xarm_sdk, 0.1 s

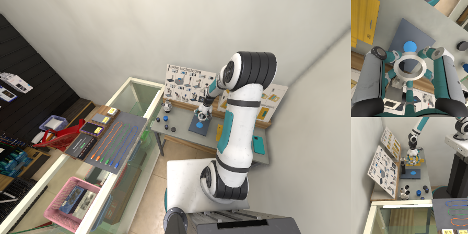R 542 -65 166, 2 0 -100, 75 66 1, 66, tips 0 -40 146, 40 -12 146, 24 34 146, -24 34 146, -37 -12 146. Base. Camera 15 183 927, 57 -3 -82, -5 -100 0
arm.set_servo_cartesian([541.9, -64.8, 165.7, 179.2, 1.1, 131.4])
arm.set_gripper_position(353)
arm.move_thumb(0.0, -39.9, 145.8)
arm.move_index(39.9, -12.2, 145.6)
arm.move_middle(24.1, 33.6, 145.7)
arm.move_ring(-23.5, 33.7, 145.6)
arm.move_little(-37.2, -11.7, 145.7)
base.move(0.0, 0.0, 0.0)

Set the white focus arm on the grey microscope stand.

arm.set_servo_cartesian([542.1, -65.3, 151.9, 179.0, 1.5, 131.4])
arm.set_gripper_position(272)
arm.move_thumb(0.0, -6.8, 129.7)
arm.move_index(-5.0, -0.9, 119.6)
arm.move_middle(-3.0, -4.4, 118.3)
arm.move_ring(3.2, -3.9, 119.1)
arm.move_little(4.9, 3.0, 118.7)
base.move(0.0, 0.1, 0.0)
